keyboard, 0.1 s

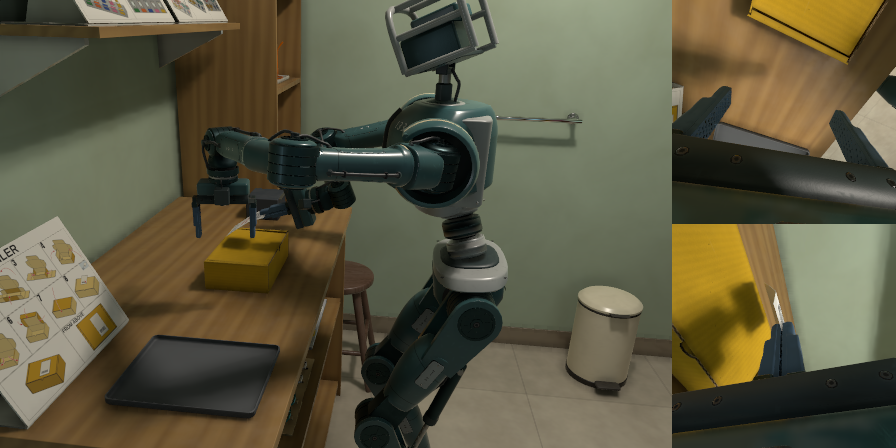R -171 487 1429, -94 32 13, -32 -95 4, 0. L -240 468 1240, 0 100 0, 100 0 5, 110. Base. Camera 649, 1 34 94, 100 -2 0

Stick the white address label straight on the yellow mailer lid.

R> s2
